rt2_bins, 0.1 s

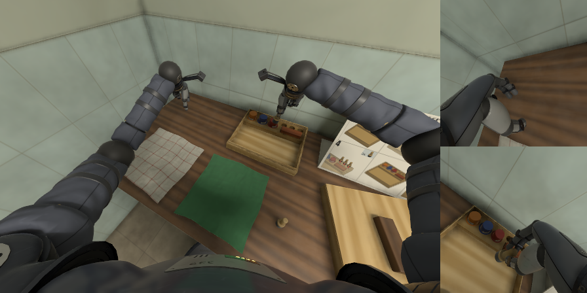R 622 -205 199, 0 0 -100, 92 -39 0, 9, tips 14 33 124, 24 57 125, 6 56 126, -10 43 56, -22 41 51. L 710 209 155, 1 0 -100, -98 -20 -1, 51, tips 15 -14 124, 24 -79 125, 7 -80 126, -10 -40 66, -21 -40 59. Base. Head 4 52. Camera 125 5 583, 61 4 -79, 7 -100 0

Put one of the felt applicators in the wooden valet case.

0 134 113 125 127 128 113 255 128 128 128 128 128 128 128 128 128 128 128 128 128 128 128 128 128 128 128 128 128 120 128 128 128 128 128 128 128 128 128 128 128 128 128 128 128 128 128 128 128 128
